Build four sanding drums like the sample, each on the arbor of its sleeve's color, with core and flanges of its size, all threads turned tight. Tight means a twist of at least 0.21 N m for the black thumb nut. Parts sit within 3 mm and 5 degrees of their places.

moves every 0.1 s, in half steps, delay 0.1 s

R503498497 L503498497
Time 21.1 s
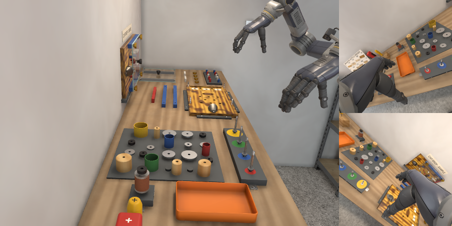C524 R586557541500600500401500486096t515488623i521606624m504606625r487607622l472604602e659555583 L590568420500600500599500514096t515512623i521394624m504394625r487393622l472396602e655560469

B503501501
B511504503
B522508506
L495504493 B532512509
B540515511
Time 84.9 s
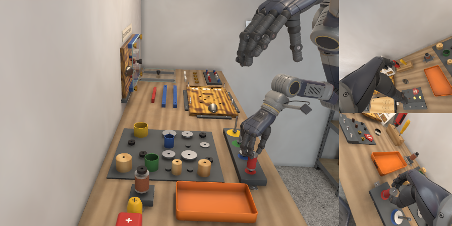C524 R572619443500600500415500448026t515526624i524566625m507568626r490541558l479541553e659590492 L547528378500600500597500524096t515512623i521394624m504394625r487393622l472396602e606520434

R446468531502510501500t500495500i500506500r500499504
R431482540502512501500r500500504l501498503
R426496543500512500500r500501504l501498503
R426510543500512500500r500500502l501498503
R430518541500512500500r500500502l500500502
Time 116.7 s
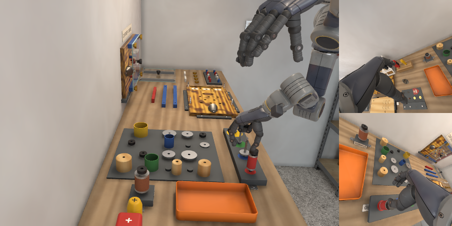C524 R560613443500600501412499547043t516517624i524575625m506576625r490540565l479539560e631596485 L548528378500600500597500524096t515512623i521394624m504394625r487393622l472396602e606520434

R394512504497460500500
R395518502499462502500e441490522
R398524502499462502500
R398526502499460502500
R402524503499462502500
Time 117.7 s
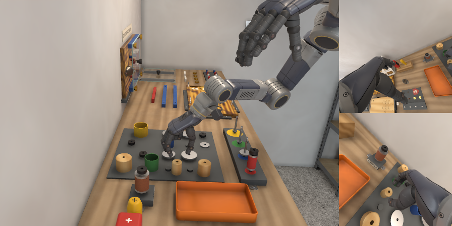C524 R511623445500600501401500486042t515519624i524575625m506576625r490540566l479539560e600587494 L547528378500600500597500524096t515512623i521394624m504394625r487393622l472396602e607520434

hold
hold
hold
R501498498
R501500498
R501510498
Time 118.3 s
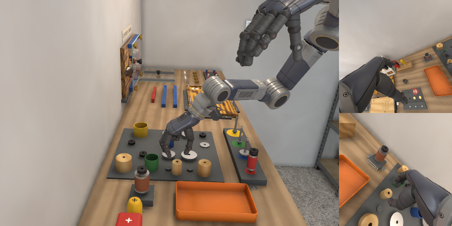C524 R510623445500600500401500485042t515519624i524575625m506576625r490540566l479539560e599587494 L547528378500600500597500524096t515512623i521394624m504394625r487393622l472396602e607520434

R503526497
R505538497
R503544497e504502501
R503538497
R503522500
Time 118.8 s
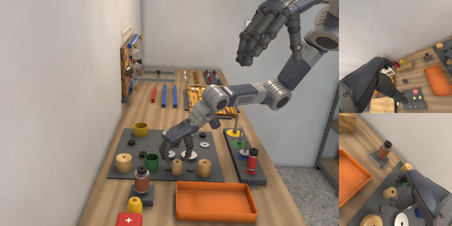C524 R510631444500600500401500485042t515519624i524575625m506576625r490540566l479539560e601588493 L547528378500600500597500524096t515512623i521394624m504394625r487393622l472396602e607520434

R504510498
hold
hold
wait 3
R503496500
hold
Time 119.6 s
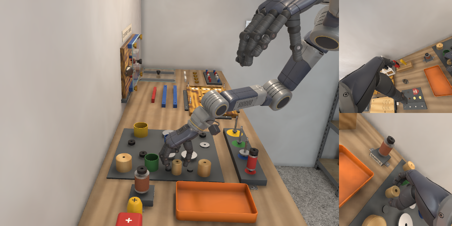C524 R510634444500600500401500485042t515519624i524575625m506576625r490540566l479539560e601588493 L547528378500600500597500524096t515512623i521394624m504394625r487393622l472396602e607520434

hold
Rt500502500i500498500m500498500
R501496498t500511500i500489500m500489500
Rt500503500i500499500m500498500
R503496497t501508499i499496500m500496499r500501498l500501498
R504496498t501512497i499494499m500495498r500500497l501500497
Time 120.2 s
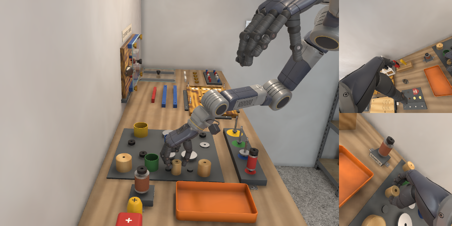C524 R510634444500600500401500485029t515525624i524569626m506569626r490540566l479539560e601588493 L547528378500600500597500524096t515512623i521394624m504394625r487393622l472396602e607520434

Rt501515497i499491499m500492498l501500497
Rt501512497i499493498r500500497l501500497
Rt501513497i499493498r500500497
R501496498r500500497l500500498
R501480498m500494498r500500497l500500498
